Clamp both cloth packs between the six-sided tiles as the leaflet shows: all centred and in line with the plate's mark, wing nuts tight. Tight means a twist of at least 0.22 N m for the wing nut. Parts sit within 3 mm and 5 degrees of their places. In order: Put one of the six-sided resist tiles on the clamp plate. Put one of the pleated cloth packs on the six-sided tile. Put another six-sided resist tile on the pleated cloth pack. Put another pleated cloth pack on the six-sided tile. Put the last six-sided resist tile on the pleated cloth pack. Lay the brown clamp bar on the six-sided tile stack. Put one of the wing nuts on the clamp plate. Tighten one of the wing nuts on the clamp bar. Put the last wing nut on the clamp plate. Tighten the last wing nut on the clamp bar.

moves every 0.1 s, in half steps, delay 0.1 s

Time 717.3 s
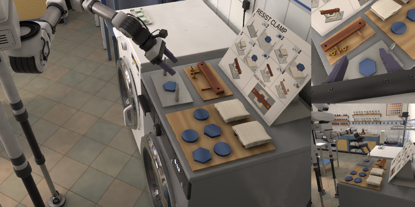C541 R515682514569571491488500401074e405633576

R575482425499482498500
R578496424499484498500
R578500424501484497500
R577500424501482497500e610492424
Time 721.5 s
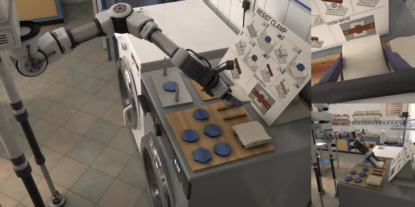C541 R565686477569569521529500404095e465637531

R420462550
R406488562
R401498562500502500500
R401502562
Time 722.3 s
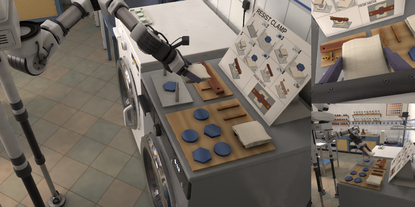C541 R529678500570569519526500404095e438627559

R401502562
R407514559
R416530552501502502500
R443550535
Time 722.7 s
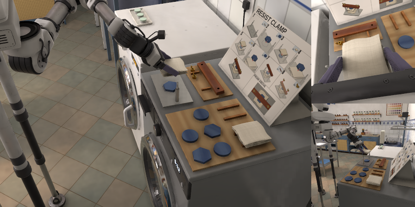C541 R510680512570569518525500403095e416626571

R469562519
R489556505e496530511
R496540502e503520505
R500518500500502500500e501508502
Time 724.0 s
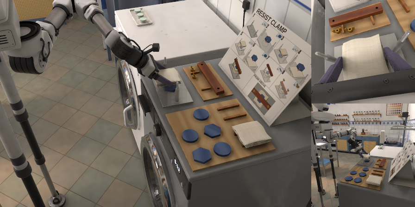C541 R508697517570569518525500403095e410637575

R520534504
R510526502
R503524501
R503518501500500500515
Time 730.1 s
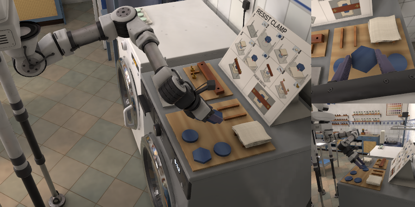C541 R546688454564571529542500409056e470635518

R455438567500486500500
R440470587500486500500
R435490594501486502500
R432500598501486502500
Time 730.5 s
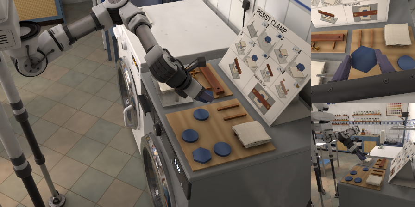C541 R536677468561571535550500413056e464626527

R430500599501486502500
R430502599500486500500
R430502599500488500500
R430502599500488500500
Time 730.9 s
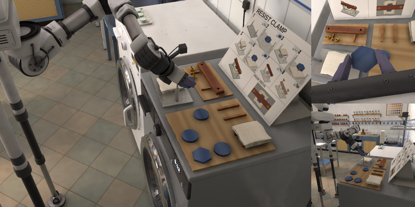C541 R522677487558571541558500418056e453624543

R432504598501486502500
R436516592501486502500
R442532582501486502500e436504551
R458550556498488501500e463512529
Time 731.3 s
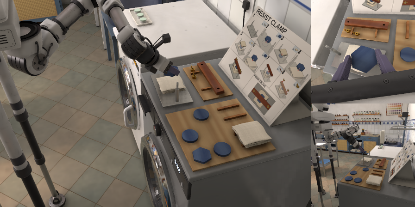C541 R509678506554571546565500424056e438623557

R478560528500490500500e495522512
R493554508500492500500
R498540501
R498518501
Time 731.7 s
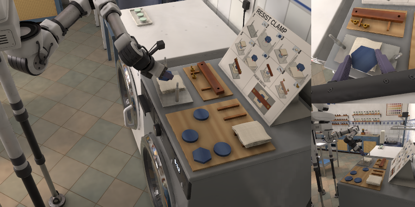C541 R505689512551571549570500428056e435627561

hold
R500500500
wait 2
R509508509
R518516518
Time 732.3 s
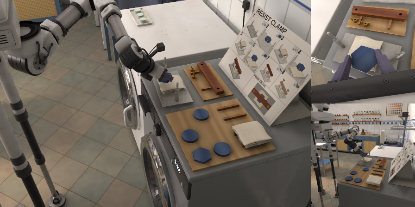C541 R505691512550571549570500428056e435628561

R526526525500498500500
R527530527
R521530521
R513528514
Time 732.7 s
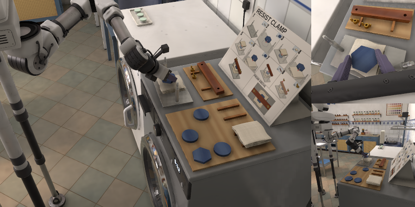C541 R509695516550571550570500429056e435631562

R505524506
R504522503500500500518
R502512499
hold
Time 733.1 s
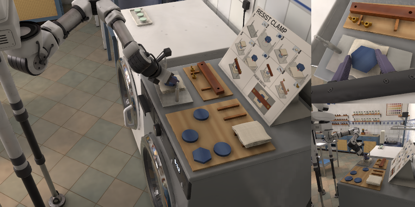C541 R511700518550571550570500429056e436634563

hold
hold
hold
hold
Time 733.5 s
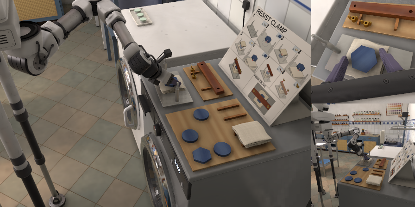C541 R511701518550571550570500429074e436634562

hold
R500484500500502500500
R502464499500506500500
R509436491501510497500
R520422477501512497536
R540430449502514499500
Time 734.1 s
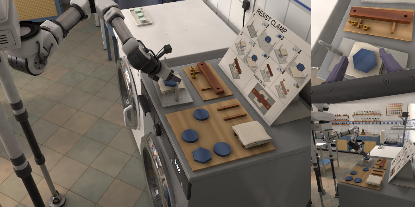C541 R512694517552571548568500426074e434630563

R557450425500516500500
R569476410500516500500e569490441
R574490406501516497500
R575498403501514497500
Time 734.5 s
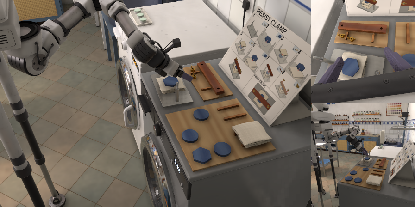C541 R522683504557570542560500420103e442626555

R573502404501514497500
R573502404501514497500
R573500404501514497500
R575500403499514498500
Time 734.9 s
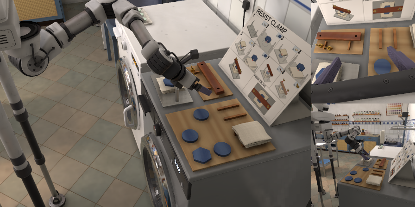C541 R537683485562569537552500414110e457628540

R575502403500516500500
R573502404502514499500
R571506405501514497500
R570518407501514497500
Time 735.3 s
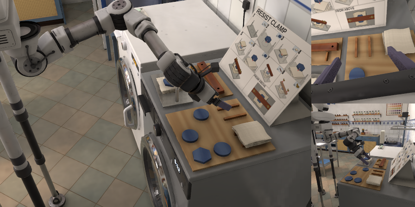C541 R552683465565569531543500410110e467632523

R565532415501516497500
R552542430501514497500
R540546449501512497500
R527542469499510498500
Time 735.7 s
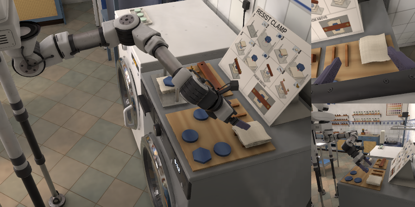C541 R565688448569568525534500406110e474638507

R515534481499508498500
hold
R501508497
hold
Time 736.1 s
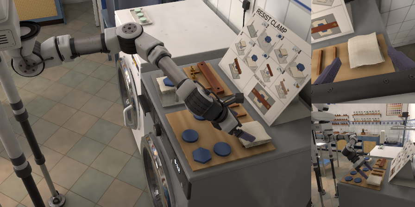C541 R569695443571567522529500404110e475643503

hold
hold
R511506504
R521512507
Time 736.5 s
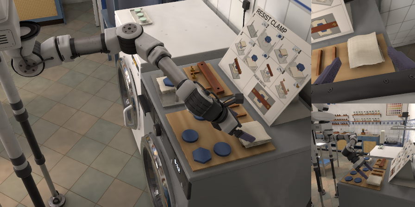C541 R569695443571567521529500404110e475643503

R535522512500498500500
R539528512
R537530511
R525530506502500499500
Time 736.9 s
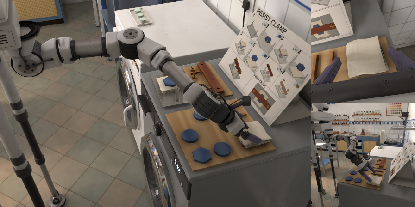C541 R576700445570568522530500405110e476646500

R513526505
R505522502500500500500
R501514502
hold
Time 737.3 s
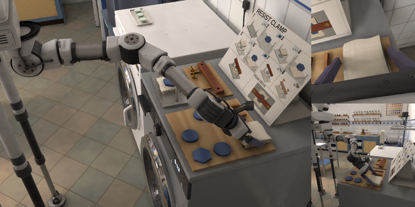C541 R578705446570567523530500405110e476650498

hold
R500500500500500500472
hold
hold
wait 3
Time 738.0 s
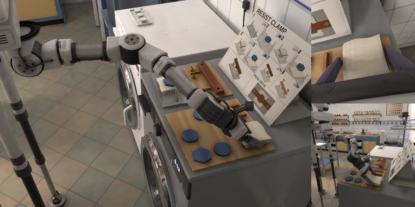C541 R578705446570567522530500405096e476650498

hold
hold
R500484500
R500464500
R500436500
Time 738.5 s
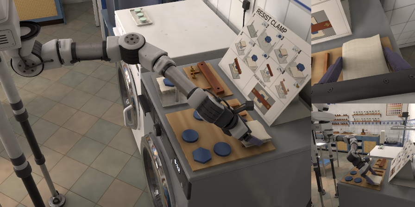C541 R578704446570567522530500405095e476650498

R495420503
R485406514500502500500e493442526
R470404530
R452420548500502500500
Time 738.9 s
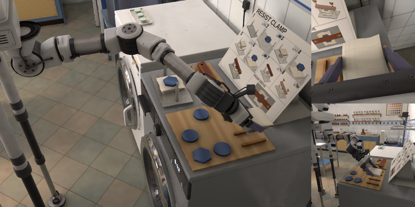C541 R576687448571567522530500404095e475642501

R434444561
R424472573
R419488576501502502500
R418498578
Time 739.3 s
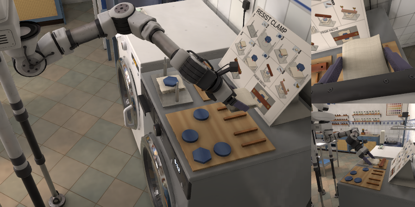C541 R563677460571567521529500404095e469631518

R418502578
R418502578498500501500
R418502578e433480586
R416502579
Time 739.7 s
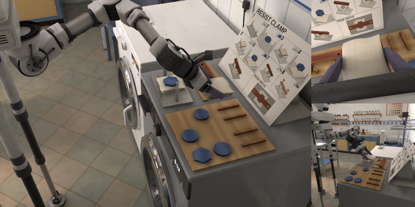C541 R546677476571567520527500404095e459628538

R418500578501502502500
R417500576
R418502578
R416502579
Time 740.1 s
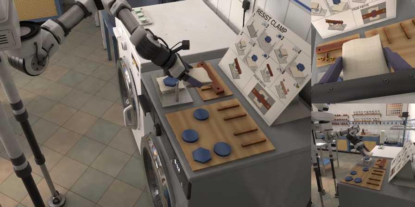C541 R530677491571567520526501404095e443624554

R418504578500502500500e394494566
R421510575e392500557
R425520570e396508551
R438528560e414516538
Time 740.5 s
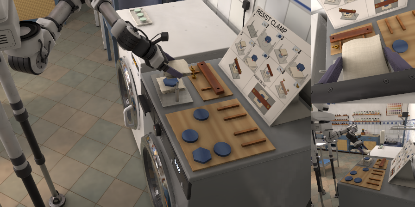C541 R513678507572567519525501403095e422623567

R453534545
R471532528
R483526515
R492516506
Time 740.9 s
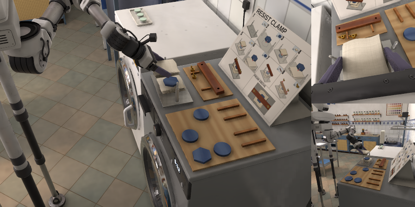C541 R505684515571567519525501403095e408627573

R497506504500502500500
hold
hold
hold
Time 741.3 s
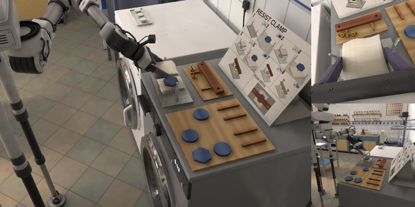C541 R504686516572567518525500403095e407628574

R510512502
R522524505
R530538507
R532542506
R523538506e520524499
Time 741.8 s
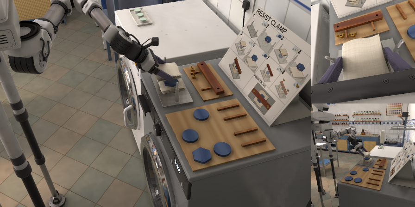C541 R508690517571567519525501403095e410632574

R514532502498500501500e513516500
R505526502
R503522501500500500515
R503514501
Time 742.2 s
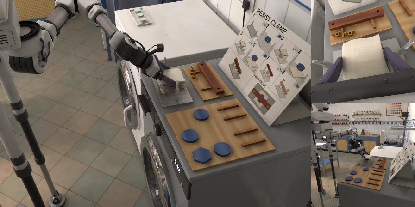C541 R511697517571568518525500403095e413636574

hold
R500500500
hold
hold
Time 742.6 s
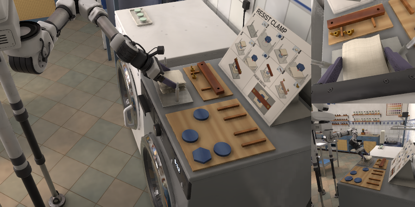C541 R512699517571568518525500403104e414637574

hold
hold
R500484500500502500500
R499462498500506500500
R500434496500510500500
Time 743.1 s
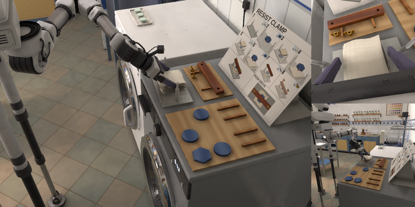C541 R512697517572568518524500403110e413637574

R503416487500514500464e474440493
R510420457501518502500e499440485
R516438423501522502500e532454475
R522466395499522503500e565476470
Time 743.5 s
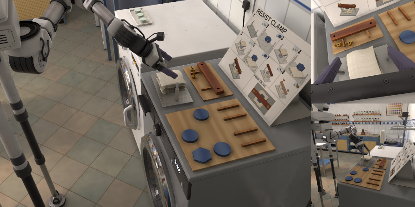C541 R513682512573568510513501401109e410626573

R523486384498520501500e583490464
R525498379498518501500e592496457
R525502379500518500500e592498451
R523500379500518500500e589500445
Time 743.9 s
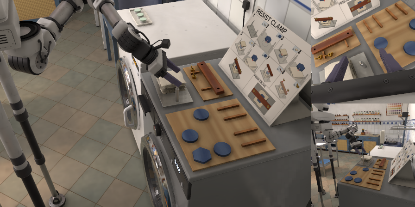C541 R518679488572569500499500400074e425623565

R521500380500518500500e584502441
R523500379500520500500e582502435
R524500381501520502500
R523500379499518503500
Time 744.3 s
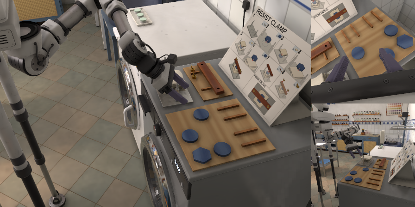C541 R522679464572569490486500401074e443623553

R521500380498518501500
R521500380500518500500e562508423
R521506385500520500500e555508422
R518530400500520500500
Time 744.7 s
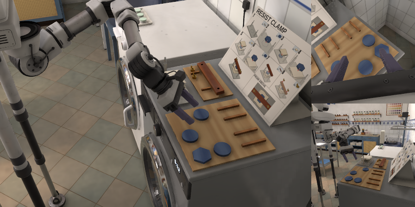C541 R527679440569570482474500403074e457625538

R513558422500522500500
R508574454500518500500
R502574481498514501500
R499558498498510501500
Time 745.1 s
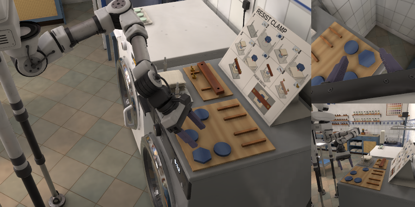C541 R529690426566570473461500408074e466631527

R498540501
R498520501500504500500
hold
hold
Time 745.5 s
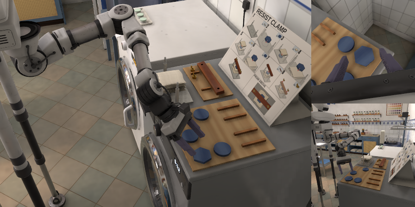C541 R529697426564570469457500410074e466638528

hold
hold
R510512497
R518526496500498500500e508508485
R522538494e511516481
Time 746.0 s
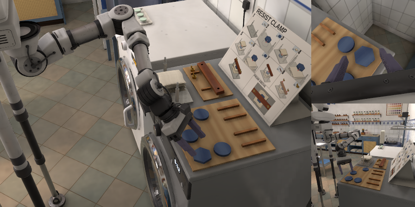C541 R530699426564570470457500409074e467638528

R518538496502498499500e511524486
R512536496e508524489
R505530497
hold
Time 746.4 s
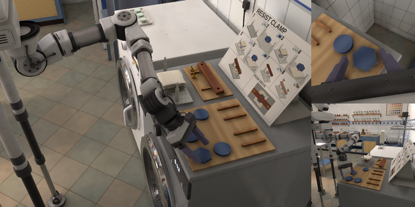C541 R533706425565570471459500409074e469642525

R500504500
hold
R500502500500500500469
hold
hold
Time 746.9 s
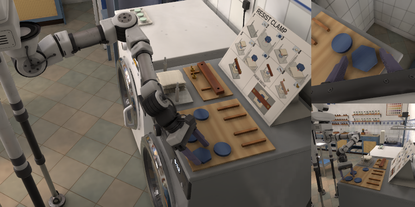C541 R533707425565570471459500409074e469643525

hold
hold
hold
hold
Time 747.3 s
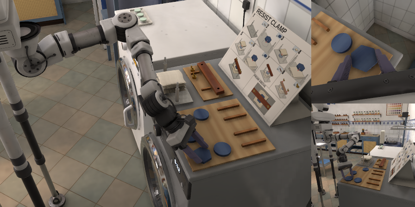C541 R533708424565570471459500409056e469643525

hold
R500482500
R501462502
R499432503500498500500
R498410505500496500500
R494396523500496500500e478432518
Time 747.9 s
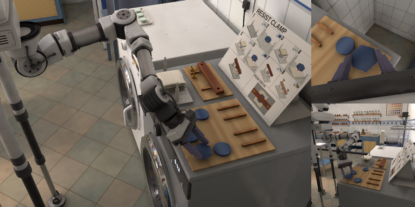C541 R533701425565570471459500409056e468639525

R486400545500494500500
R478420573500494500500
R471448595
R467474610500496500500
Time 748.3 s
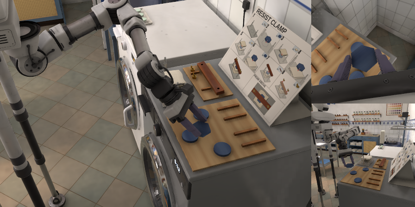C541 R530681433566570474462500407056e462627532

R463490614500496500500e422486590
R463500614500496500500e415490586
R463502616501496502500e409494583
R462502617501496502500e403500579
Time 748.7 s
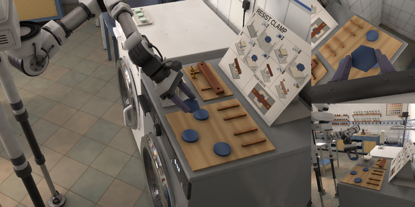C541 R523678455567570475465500406056e446624551

R462500617500496500500e397500571
R463500616500496500500
R463500616500496500500
R463502616500496500500
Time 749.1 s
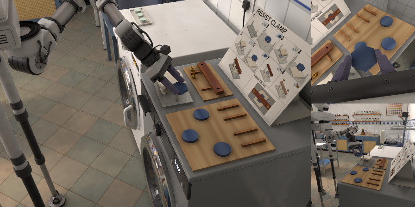C541 R516678479567570477467500405056e425624566

R463502616500496500500
R464504613501496502500e387504529
R464510607501496502500e393504519
R470518593500496500500e412510512
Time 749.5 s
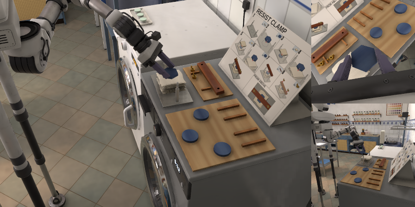C541 R508678502568570479470500405056e402626574

R476524574500496500500e434518510
R484526550
R490524529
R495514513502498499500
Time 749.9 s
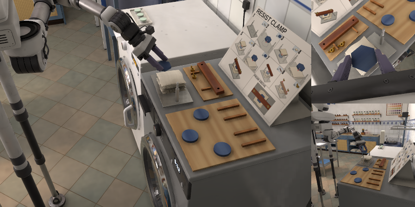C541 R503682518568570480472500404056e387629577

R500506504
hold
hold
hold
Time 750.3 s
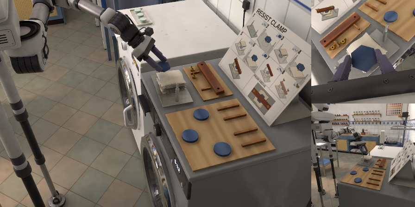C541 R503684519569570481473501404056e386630577

R511508495
R524516490498500501500
R534526488
R535530489
R527530491
